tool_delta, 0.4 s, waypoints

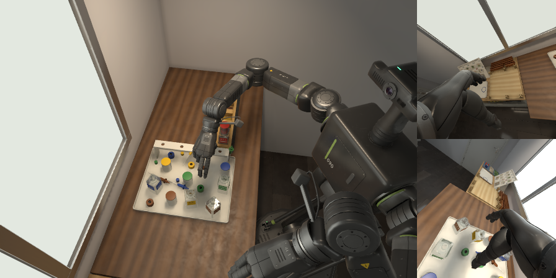R -2 919 593, -2 100 -9, -33 -9 -94, 96, tips 15 -12 123, 24 105 124, 6 106 125, -10 40 66, -22 39 59. L 104 594 139, 1 100 0, 96 0 28, 96, tips 15 12 123, 21 -106 124, 4 -106 125, -13 -107 122, -28 -104 102. Base. Camera 1154, 0 79 61, 100 0 0

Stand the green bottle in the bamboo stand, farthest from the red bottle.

R562470486511529493500t500500500i499500500m500500500r500500500l500500500 L500500500 B500500500
